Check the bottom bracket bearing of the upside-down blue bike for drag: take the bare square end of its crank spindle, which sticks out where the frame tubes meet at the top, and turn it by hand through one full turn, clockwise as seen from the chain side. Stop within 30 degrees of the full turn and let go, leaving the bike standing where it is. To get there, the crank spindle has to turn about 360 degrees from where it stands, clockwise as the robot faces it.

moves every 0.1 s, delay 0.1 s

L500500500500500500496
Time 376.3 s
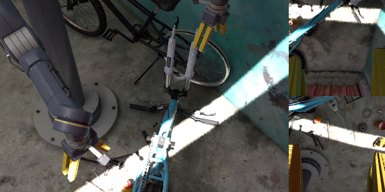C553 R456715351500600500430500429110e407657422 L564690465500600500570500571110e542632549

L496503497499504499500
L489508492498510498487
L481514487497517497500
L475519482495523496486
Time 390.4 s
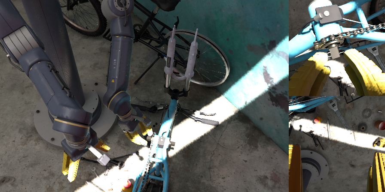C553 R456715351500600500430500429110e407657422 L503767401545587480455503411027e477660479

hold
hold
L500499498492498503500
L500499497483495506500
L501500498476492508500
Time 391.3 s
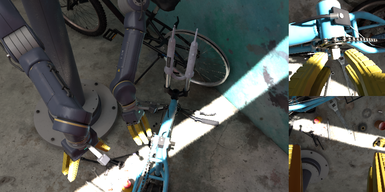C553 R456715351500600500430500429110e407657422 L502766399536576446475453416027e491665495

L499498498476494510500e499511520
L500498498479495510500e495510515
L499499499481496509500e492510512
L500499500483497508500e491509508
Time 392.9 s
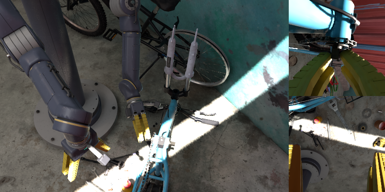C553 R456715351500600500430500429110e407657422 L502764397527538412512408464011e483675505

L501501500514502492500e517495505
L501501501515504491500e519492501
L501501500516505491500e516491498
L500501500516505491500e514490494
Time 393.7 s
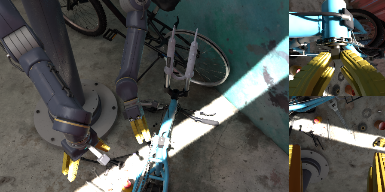C553 R456715351500600500430500429110e407657422 L502766399534569436483437424011e493668501

L501501502527509488500e496488476
L501501503529510488500
L501501503530511488500
L501501503528511490500
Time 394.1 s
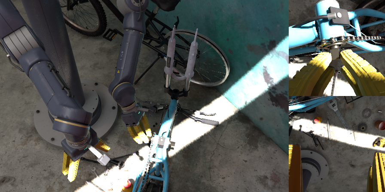C553 R456715351500600500430500429110e407657422 L503766400540584463463478410011e488662488

L501500503523509492514
L500499502515506495500
hold
hold
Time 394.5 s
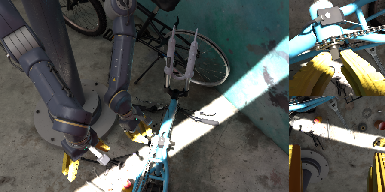C553 R456715351500600500430500429110e407657422 L503766401544587480455502411012e479659480

L500500500
hold
hold
hold
L500501499493498502500
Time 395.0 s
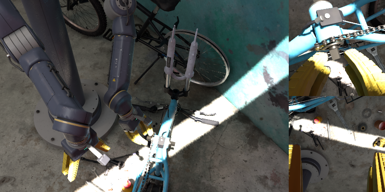C553 R456715351500600500430500429110e407657422 L503766401544587479454502411027e479659479

L499502498484495504500
L500501498477492507500
L498500496472490510500
L499499497470490512500
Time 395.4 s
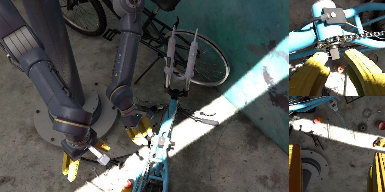C553 R456715351500600500430500429110e407657422 L503766399540581458466470411027e489663490

L499499497471492512500
L499498498474493512500e504514528
L499498498476494511500e501511520
L500498498478495510500e497510516
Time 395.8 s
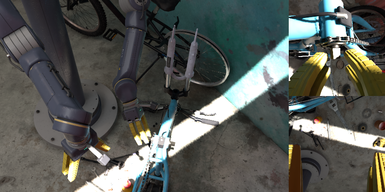C553 R456715351500600500430500429110e407657422 L502765398533566433485433427027e492669502

L499499499481496510500e493510512
L500498500483496509500e491509509
L501498499483496508500e489509506
L500498499484497508500e486508503
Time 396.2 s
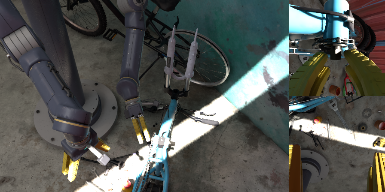C553 R456715351500600500430500429110e407657422 L502765398529553421498417444027e490672505

L500497499484497509500e484507500
L500498500484497509473e482506495
L498499500489499506500e486504495
hold
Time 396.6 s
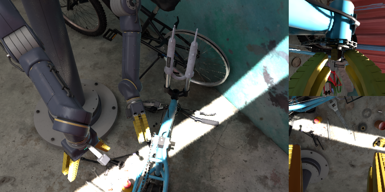C553 R456715351500600500430500429110e407657422 L502764397527538411512408464027e483675505

hold
hold
hold
hold
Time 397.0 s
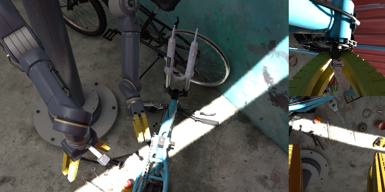C553 R456715351500600500430500429110e407657422 L502764397526537411513407466012e481675504

hold
L501501500506500496500
L501502500512502493500e514498509
L501502501515503492500e518495506
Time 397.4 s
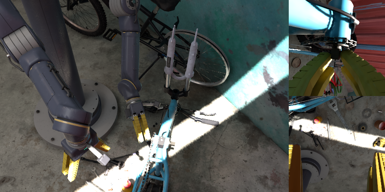C553 R456715351500600500430500429110e407657422 L502764397528543414507410457011e484675506

L501501501515504492500e518493501
L501501501515504492500e516491497
L501501501515504491500e513491494
L501501501516505491500e510491492
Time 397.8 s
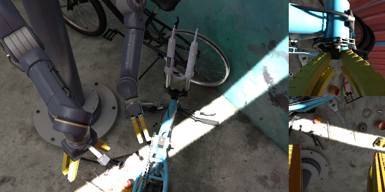C553 R456715351500600500430500429110e407657422 L502765398531558424494422438011e490672505

L501501501518505491500e507491490
L501501502519505490500e504491487
L501501502518506491500
L501501501514505493514
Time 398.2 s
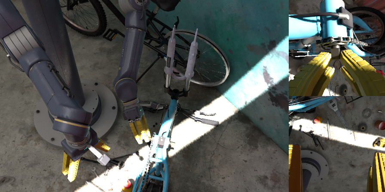C553 R456715351500600500430500429110e407657422 L502766399534572439479443421010e492668500

L501500501507503496500
L501500500
hold
hold
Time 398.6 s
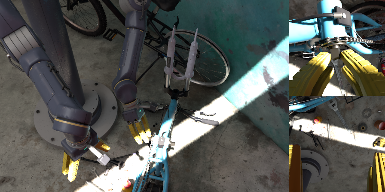C553 R456715351500600500430500429110e407657422 L503766399535574443475449418025e492666497

hold
hold
hold
L497494504
L494487509500500500506
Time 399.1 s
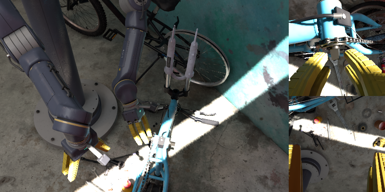C553 R456715351500600500430500429110e407657422 L502765399535574443475449418026e494666499

L491480515
L488473518500500500517
L487467520
L487466520
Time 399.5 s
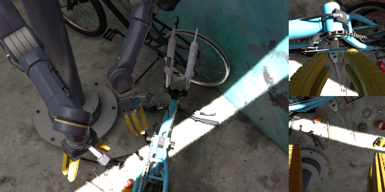C553 R456715351500600500430500429110e407657422 L498755406535574443475449418029e501666507

L489471517
L492478513
L496488507
hold
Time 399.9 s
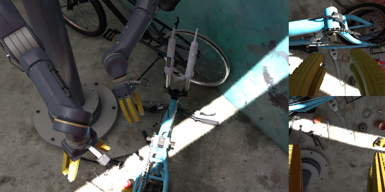C553 R456715351500600500430500429110e407657422 L494744413535574443475449418045e508665517

hold
hold
hold
hold
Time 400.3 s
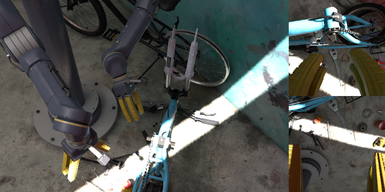C553 R456715351500600500430500429110e407657422 L494744413535574443475449418045e509665517

hold
hold
hold
hold
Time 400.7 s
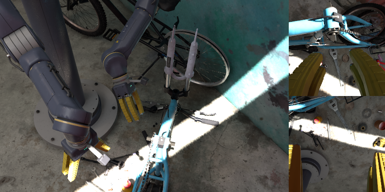C553 R456715351500600500430500429110e407657422 L494744413535574443475449418045e509665517

done
